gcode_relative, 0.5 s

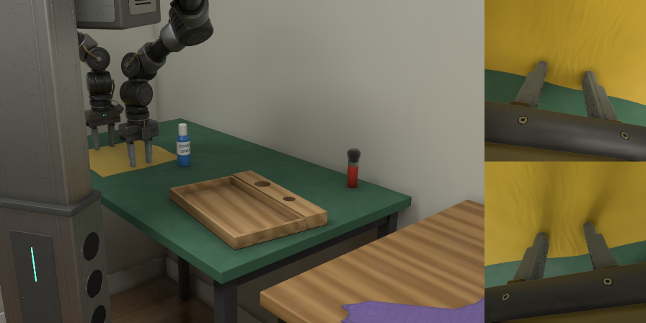R 396 49 13, 0 0 -100, 87 -50 0, 45. L 513 247 14, 1 1 -100, -86 51 0, 45. Base. Camera -1055 -764 553, 90 30 -32, 32 -95 -1

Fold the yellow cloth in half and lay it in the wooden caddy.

T1 G91 G1 X-1.2 Y-1.4 Z0.0 A0.1 B0.0 C0.2 S25.8
T2 G91 G1 X-1.6 Y-2.1 Z-0.1 A0.2 B0.0 C0.2 S28.0
